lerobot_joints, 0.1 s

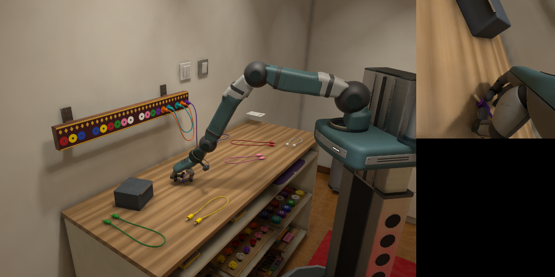R joints 25 73 81 -13 -22, 647 -271 803, -2 -24 -97, 99 -13 1, 7, tips 18 32 105, 18 63 106, 6 44 74. Torso joints 757. Base. Camera 710 968 1506, -13 -92 -37, -99 15 0
{"j1.pos": 24.9, "j2.pos": 72.6, "j3.pos": 81.2, "j4.pos": -13.5, "j5.pos": -22.0, "grip.pos": 7, "thumb_x.pos": 17.5, "thumb_y.pos": 31.5, "thumb_z.pos": 105.4, "index_x.pos": 18.0, "index_y.pos": 63.0, "index_z.pos": 106.2, "middle_x.pos": 6.5, "middle_y.pos": 43.7, "middle_z.pos": 73.9, "t1.pos": 757.0, "forward.pos": 0.0, "left.pos": 0.0, "turn_left.pos": 0.0}

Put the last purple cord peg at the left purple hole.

{"j1.pos": 24.9, "j2.pos": 73.2, "j3.pos": 80.6, "j4.pos": -13.6, "j5.pos": -22.0, "grip.pos": 11, "thumb_x.pos": 17.4, "thumb_y.pos": 28.5, "thumb_z.pos": 105.9, "index_x.pos": 17.1, "index_y.pos": 65.2, "index_z.pos": 107.7, "middle_x.pos": 6.4, "middle_y.pos": 43.9, "middle_z.pos": 74.1, "t1.pos": 757.1, "forward.pos": 0.1, "left.pos": 0.0, "turn_left.pos": 0.0}
